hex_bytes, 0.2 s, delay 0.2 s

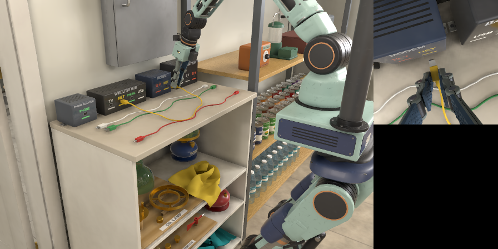R -44 405 1427, -27 94 21, 62 0 79, 14. Base. Camera 1315, 0 39 92, 100 0 0

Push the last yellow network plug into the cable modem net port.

800800800800800800FFF800800800
